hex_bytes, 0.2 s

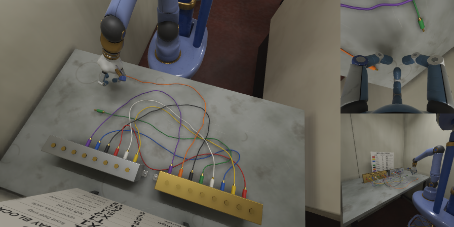R -262 597 378, -35 92 -17, -92 -37 -9, 24, tips 0 -20 133, 17 10 132, -17 10 133. Base. Camera 676, 2 94 35, 100 -2 0

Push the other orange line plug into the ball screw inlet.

61D7608437E06AAA12D48800800800800800800800800800800800800
